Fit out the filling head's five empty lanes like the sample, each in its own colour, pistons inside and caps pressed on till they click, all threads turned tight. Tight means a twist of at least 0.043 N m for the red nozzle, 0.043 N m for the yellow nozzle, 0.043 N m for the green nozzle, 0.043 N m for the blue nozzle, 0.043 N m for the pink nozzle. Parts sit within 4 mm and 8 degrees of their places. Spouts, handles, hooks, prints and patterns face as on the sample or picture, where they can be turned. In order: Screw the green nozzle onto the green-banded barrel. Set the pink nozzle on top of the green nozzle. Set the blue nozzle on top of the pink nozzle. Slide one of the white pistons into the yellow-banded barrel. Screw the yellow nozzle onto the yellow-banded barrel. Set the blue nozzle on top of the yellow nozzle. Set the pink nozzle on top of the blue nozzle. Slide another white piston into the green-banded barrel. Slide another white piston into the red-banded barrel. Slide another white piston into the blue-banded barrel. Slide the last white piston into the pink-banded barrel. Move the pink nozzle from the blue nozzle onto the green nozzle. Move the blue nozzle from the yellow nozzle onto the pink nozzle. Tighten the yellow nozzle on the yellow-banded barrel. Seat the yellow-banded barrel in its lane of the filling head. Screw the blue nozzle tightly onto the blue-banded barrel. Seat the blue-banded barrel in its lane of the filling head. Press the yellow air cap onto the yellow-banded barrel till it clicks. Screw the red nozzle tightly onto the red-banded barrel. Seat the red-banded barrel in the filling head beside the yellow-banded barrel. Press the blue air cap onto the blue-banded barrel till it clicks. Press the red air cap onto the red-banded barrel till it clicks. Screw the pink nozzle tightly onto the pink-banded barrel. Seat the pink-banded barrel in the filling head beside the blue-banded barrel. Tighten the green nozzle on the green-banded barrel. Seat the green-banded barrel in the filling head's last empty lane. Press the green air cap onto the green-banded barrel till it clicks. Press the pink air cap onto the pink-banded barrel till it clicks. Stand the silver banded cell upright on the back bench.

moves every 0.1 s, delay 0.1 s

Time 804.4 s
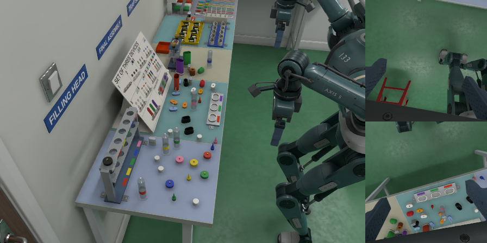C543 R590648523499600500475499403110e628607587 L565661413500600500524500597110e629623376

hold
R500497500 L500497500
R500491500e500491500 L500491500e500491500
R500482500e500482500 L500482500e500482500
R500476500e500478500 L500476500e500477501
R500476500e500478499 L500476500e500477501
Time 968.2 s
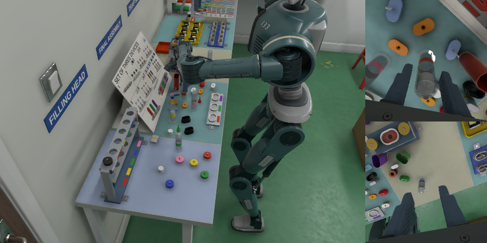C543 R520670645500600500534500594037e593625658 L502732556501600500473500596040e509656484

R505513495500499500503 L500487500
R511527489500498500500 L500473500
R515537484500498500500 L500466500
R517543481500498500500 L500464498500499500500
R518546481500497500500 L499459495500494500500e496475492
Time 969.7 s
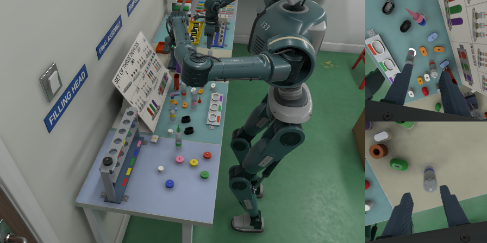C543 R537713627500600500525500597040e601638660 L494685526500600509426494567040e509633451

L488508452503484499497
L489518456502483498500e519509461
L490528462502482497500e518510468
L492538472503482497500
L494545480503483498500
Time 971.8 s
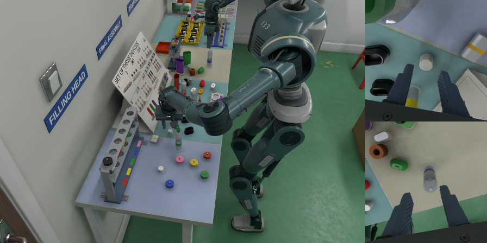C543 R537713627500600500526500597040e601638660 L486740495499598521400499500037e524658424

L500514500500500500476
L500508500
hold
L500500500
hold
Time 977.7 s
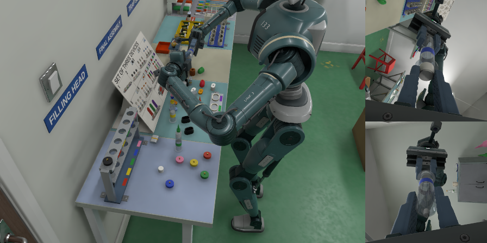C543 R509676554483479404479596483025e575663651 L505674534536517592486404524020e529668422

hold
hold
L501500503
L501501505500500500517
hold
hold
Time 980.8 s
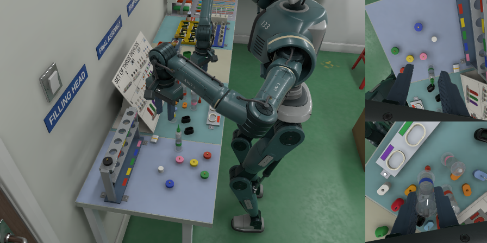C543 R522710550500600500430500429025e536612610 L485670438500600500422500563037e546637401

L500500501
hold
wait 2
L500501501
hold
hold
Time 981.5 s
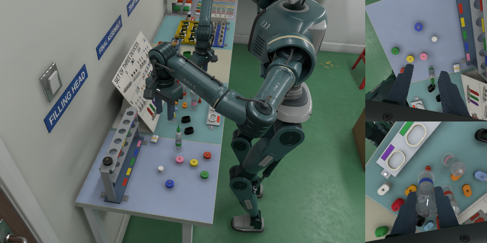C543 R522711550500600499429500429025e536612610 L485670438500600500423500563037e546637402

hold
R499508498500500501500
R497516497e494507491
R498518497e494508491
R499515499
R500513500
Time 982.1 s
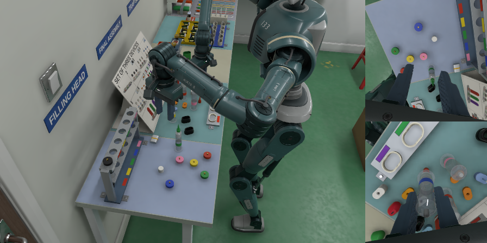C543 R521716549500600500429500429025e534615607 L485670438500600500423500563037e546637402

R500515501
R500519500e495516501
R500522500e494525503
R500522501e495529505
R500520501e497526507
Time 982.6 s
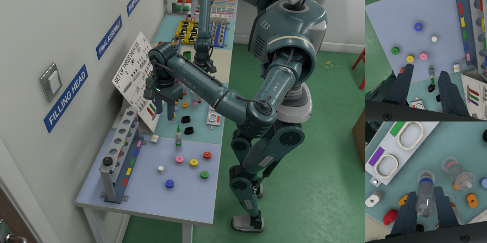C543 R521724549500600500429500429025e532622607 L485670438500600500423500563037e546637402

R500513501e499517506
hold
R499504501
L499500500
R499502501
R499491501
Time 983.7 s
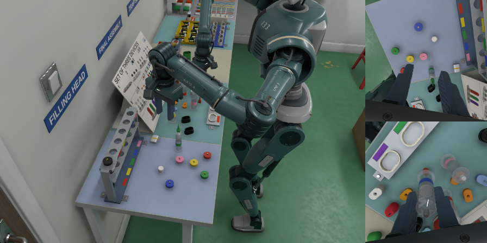C543 R521716549498600501432500426025e534621611 L485670438500600500423500563037e546637402

R497456507523466503500e505462469
R497450507526463501500e508463467
R497448509529463498500
R496449511530465496500
R496456514529469493500
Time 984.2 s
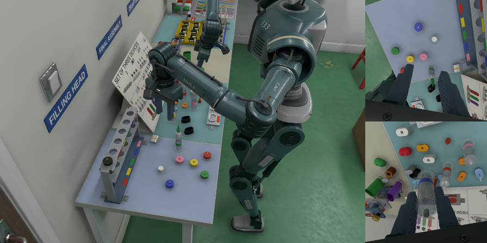C543 R519690553483591538486536408025e538601596 L484670438500600500423500563037e546637402

R496465518526475492500
R497476518520482493500
R498485514513488495500
R499494508507494498500
hold
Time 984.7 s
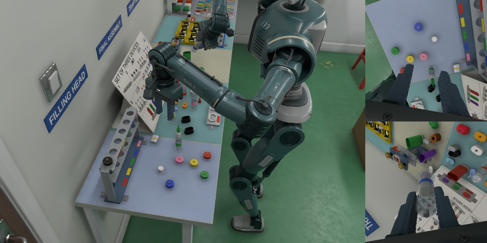C543 R518673561471572563528569433025e542593590 L484670438500600500423500563037e546637402

hold
hold
B500501500
B500505500
B500509500
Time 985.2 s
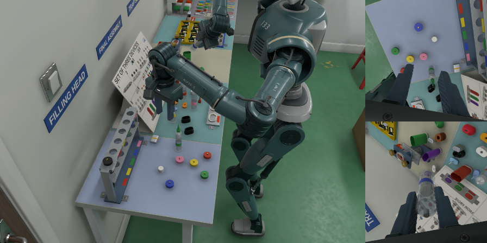C543 R518672562470571564529570435025e543593589 L484670438500600500423500563037e546637401

B500514500
B500518500
B500523500
B500526500
B500529500
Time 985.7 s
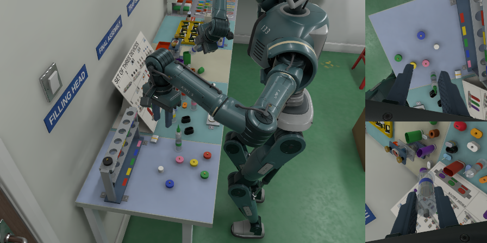C543 R516672553470571564529570435025e541593581 L483670429500600500423500563037e545637393

B500532500
B500534499
B500535499
B499536500
B499537500
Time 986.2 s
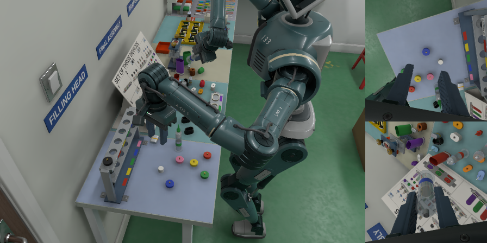C543 R513672534471571564529570435025e538593564 L480670410500600500423500563037e541637376

B500537500
B500535500
B500533500
B500531500
R500499500 B500528500
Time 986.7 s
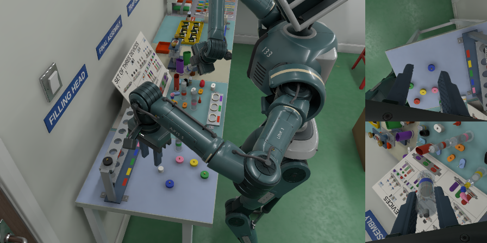C543 R510672515471571564529570435025e535593544 L476670391500600500423500564037e538637356

B500526500
B500522499
B500518499
B500513500
B500509500
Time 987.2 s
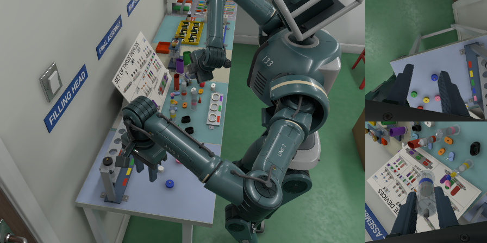C543 R508672503471571564529570435025e533593531 L474670379500600500423500564037e536637343

hold
hold
hold
hold
hold
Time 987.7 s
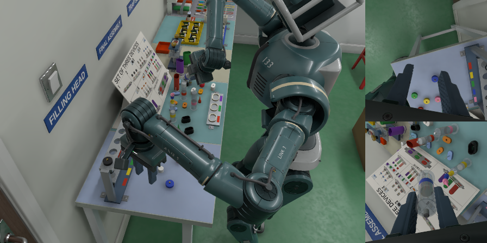C543 R508672502471571564529570435025e533592529 L474670378500600500423500564037e535637341

hold
hold
R500500498
R499500495
hold
hold
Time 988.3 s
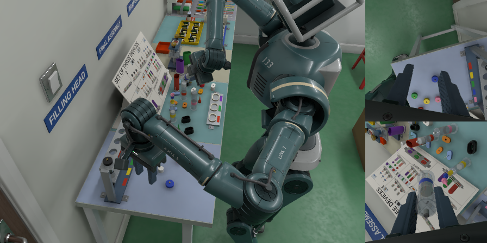C543 R507672501471571564529570435025e532593528 L474670378500600500423500564037e535637341

hold
R493510495501501500500
R486519488503503501500
R480526483504504501500
R477530483503505501500
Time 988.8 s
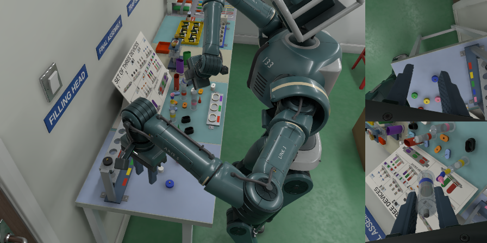C543 R504676498472570566527572436025e529596523 L474670378500600500423500564037e535637341

R481528493502504501500
R486523503
R491518510500500501500
R494515514
R495513514
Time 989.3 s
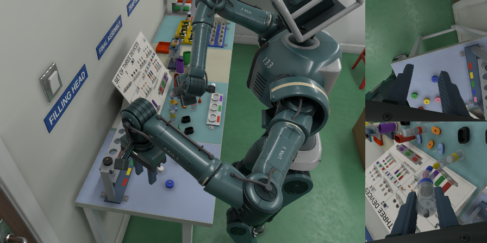C543 R495691497475566570523575438025e523608516 L474670378500600500423500564037e535637341

R496511512
R497509509499501499500
R497507507498501498500
R496504507494502496500
R496504506491503494500
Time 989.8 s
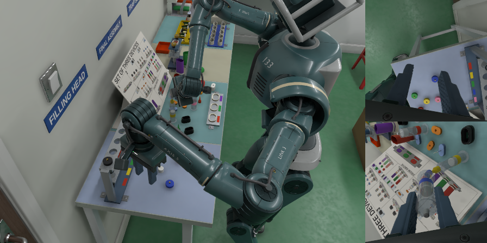C543 R493695502476567570523574437025e522610519 L474670378500600500423500564037e535637341

R497504504492502495500
hold
hold
hold
hold
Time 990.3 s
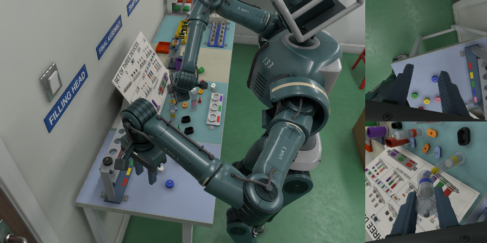C543 R491695504481574565525568430025e522610525 L474670378500600500423500564037e535637341

R498504503494503495500
R496504505489505492500
R496505507488505493500
R498505507489503495500
R499506506491502496500
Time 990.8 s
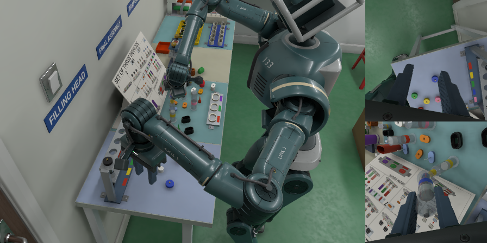C543 R490696506492583554525555420025e522611534 L474670378500600500423500564037e535637341

R499507506493502497500e502502515
R499507506494501498500e502502513
R499507505494501499500e503501514
R500507505493501499500
R500507505493500498500
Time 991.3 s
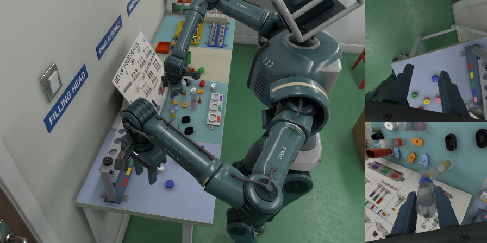C543 R489698509495588547525546415025e523612539 L474670378500600500423500564037e535637341

R500506505492500498500
R500506504492500499500
R500506504493500499500
R500505504493500499500
R500505503493500499500
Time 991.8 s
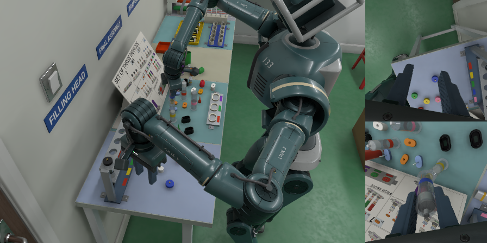C543 R489700511496594535525535410025e525613548 L474670378500600500423500564037e535637341

R501506503494500499500
R501508503494500498500
R500509503494500498500
hold
hold
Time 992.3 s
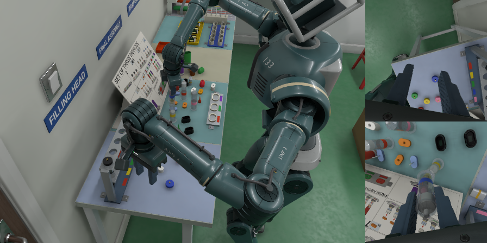C543 R488700512497596527525527407025e528614554 L474670378500600500423500564037e535637341

hold
R502502499500499500500 L499510510
R502495496502499500500 L500520521500501500500
R501488493505500501500 L501528530
R501485489509500502500 L502532533500501500500
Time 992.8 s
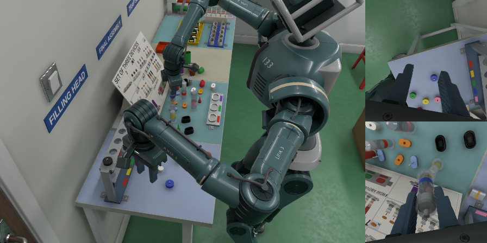C543 R489698511496596529526529408025e528614553 L474676384500600500423500564037e534639342

R501487487513500502500 L502534534500502500500
R501490486514500502500 L502535535
R502491485513500501500 L502535536500501500500
R502491485513500501500 L502534536501501500500
R502490483512500501500 L502535536501502500500e482509515
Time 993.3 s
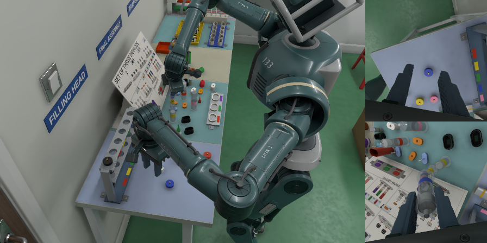C543 R490692504494586550525550417025e524609537 L476695403500600499425501566037e527644347

R502487481510500501500 L502535535
R503480478507500501500e502492470 L501534536500502501500
R506476479504500501500e505488477 L501534536
R517486496496500500500 L502534535500501500500
R529499517489500499500 L502534535500501500500
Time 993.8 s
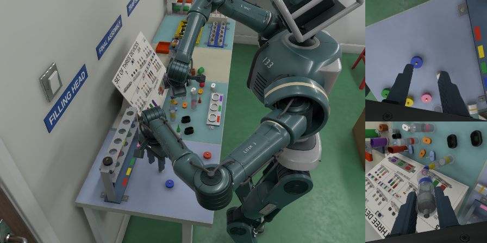C543 R492682493492579561524561425025e524606520 L477714423500600500427500568037e516650358

R536510528484500498500 L502534537500502500500
R537518528483500497500 L501533536501502501500
R532528522483500497500 L501527528
R526538516482500497500e510518548 L501520520
R518546510482500497500e506526539 L500510511
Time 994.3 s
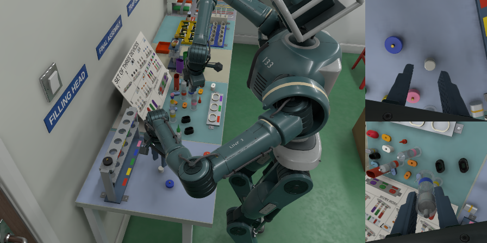C543 R512695507495595532526532409025e531606553 L478732442500600500429500570037e507662374

R512549505483500497500e502532532 L500503503
R509551502484500498500e501535527
R508549501485500498500e503536525 L500500499
R506540501487500499500e506537523
R504529501490500500500e509533523
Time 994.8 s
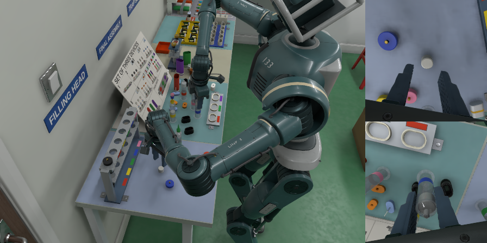C543 R516719508499600505527505404025e532621565 L478733442500600500429500570037e507662375

R502515501495500500500e506520513
hold
hold
hold
hold
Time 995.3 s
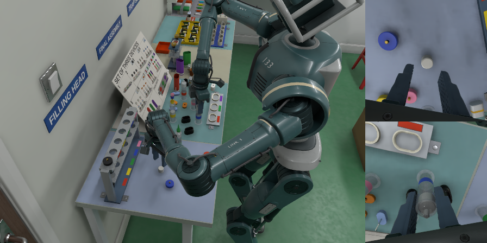C543 R517724508499600499527499404025e534631571 L478733442500600500429500570037e507662374

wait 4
R500506499
R500513499
R500514500
R499510500
R500505500
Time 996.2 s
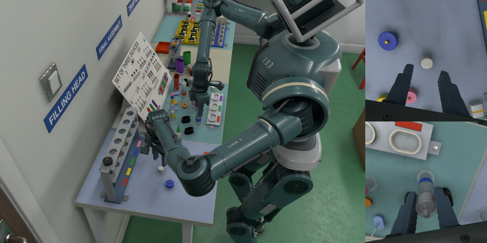C543 R517729508499600499527499404025e533633570 L478733442500600500429500570037e507662374

R500503500499500500515
hold
hold
R500500500
hold
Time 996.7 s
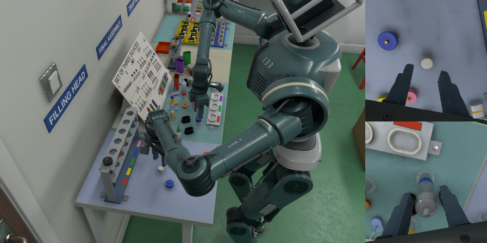C543 R517730508499600498527499404040e533634570 L478733442500600500429500570037e507662374

hold
hold
hold
hold
hold
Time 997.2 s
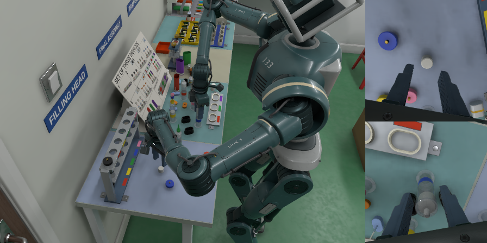C543 R517730508499600498527498404040e533634570 L478733442500600500429500570037e507662374

hold
hold
hold
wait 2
L500510501
L499520503500501500500
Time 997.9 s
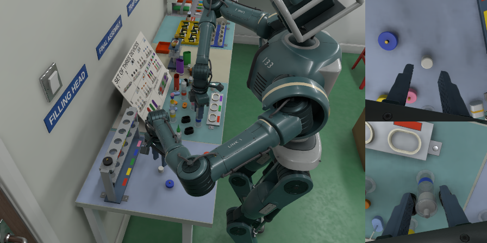C543 R517730508499600498527498404040e533634570 L478733442500600500429500570037e507662374

L499522503
L500518502
L501516501
L500515500500500500476e499503504
L500509500
